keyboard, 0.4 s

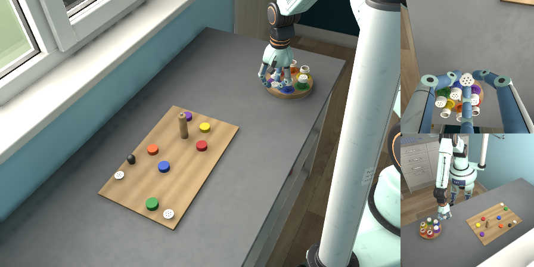R 201 754 941, 0 100 1, -61 -1 79, 24, tips 0 -20 146, 17 10 147, -18 10 146. Base. Camera 854, -5 72 69, 100 6 0

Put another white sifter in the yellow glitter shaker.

> d71 r7 w66 q3 x15
